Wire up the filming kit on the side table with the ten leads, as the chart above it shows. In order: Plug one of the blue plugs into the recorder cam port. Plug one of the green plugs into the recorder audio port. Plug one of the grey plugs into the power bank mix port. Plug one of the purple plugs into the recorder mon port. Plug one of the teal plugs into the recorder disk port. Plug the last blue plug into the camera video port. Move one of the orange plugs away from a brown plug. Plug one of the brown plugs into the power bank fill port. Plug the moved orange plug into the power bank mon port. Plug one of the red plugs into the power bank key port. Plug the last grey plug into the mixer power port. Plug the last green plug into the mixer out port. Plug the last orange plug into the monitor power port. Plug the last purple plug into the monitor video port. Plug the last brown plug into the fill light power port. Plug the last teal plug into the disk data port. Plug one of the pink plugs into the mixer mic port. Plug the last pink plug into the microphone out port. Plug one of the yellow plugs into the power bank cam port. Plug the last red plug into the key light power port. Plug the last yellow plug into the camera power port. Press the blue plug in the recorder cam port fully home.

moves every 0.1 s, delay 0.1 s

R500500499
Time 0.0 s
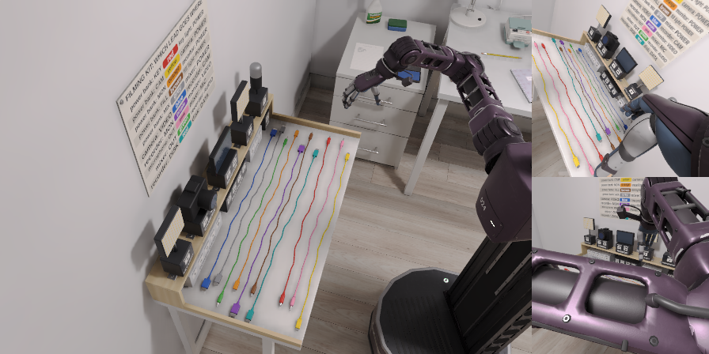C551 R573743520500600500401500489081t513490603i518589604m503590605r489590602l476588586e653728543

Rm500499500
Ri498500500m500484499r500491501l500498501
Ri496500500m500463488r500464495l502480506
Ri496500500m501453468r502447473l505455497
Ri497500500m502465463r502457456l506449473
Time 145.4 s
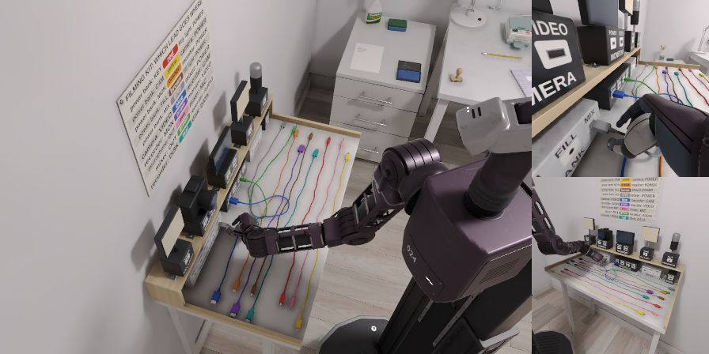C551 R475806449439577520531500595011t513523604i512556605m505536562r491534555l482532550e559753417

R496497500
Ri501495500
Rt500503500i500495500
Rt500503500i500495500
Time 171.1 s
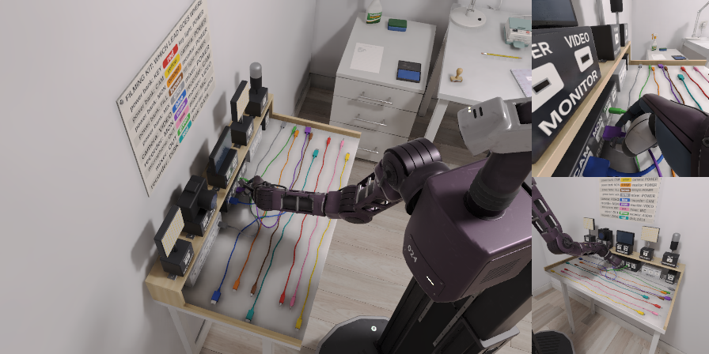C551 R482805484436574521542511590006t509526604i513552605m506538553r492535548l483532545e560750431

R494499499499503501500
hold
hold
hold
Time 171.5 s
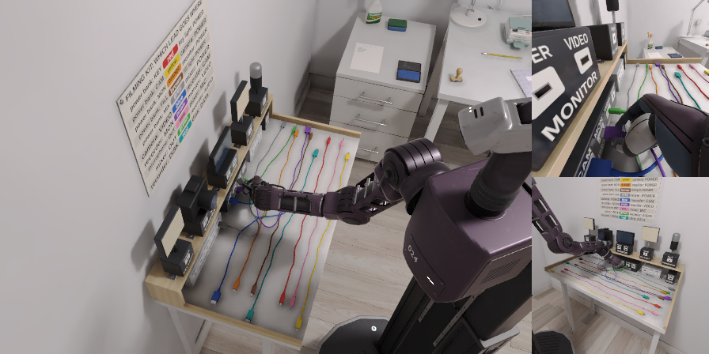C551 R481804484436574522545513588006t508527603i513553605m506538553r492535548l483532545e559750430

R497500498
R499500498
R501501498500500500500
R503501498
hold
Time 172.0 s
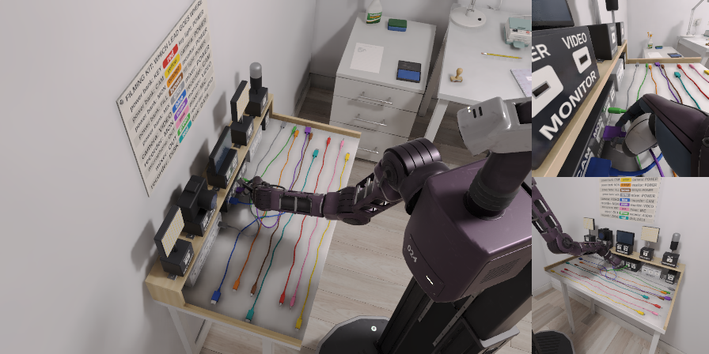C551 R482805484436574522545513588006t510526604i513552605m506538553r492535548l483532545e560750430

hold
hold
Rt502512497i502488496
Rt499500500i500499500
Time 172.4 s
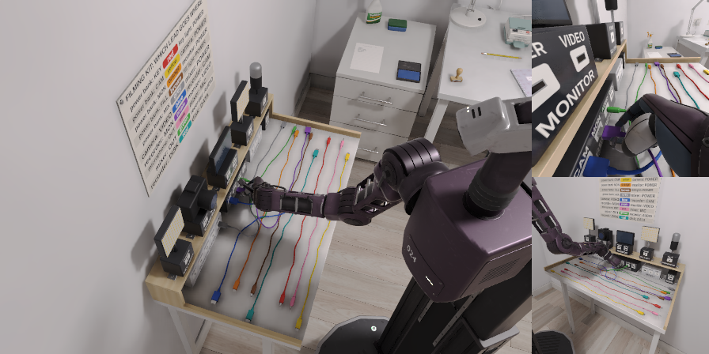C551 R482805484436574522545513588007t510526604i513552605m506538553r492535548l483532545e560750430

Rt500498500i500502500
Rt501497500i500504500
Rt501497500
hold
